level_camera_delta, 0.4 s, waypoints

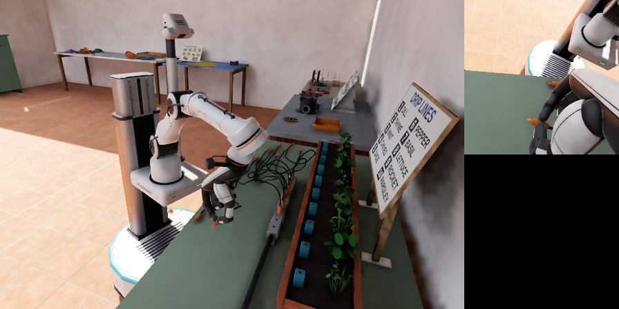R -21 539 658, 11 94 -32, -60 32 73, 0, tips 25 53 155, 26 79 157, 9 64 89, -15 61 79, -31 59 72. Base. Camera 1420, 1 43 90, 100 -3 0

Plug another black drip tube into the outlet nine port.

R577478530517518456500t502511494i502490494m500500500r500500500l501500501 B500500500
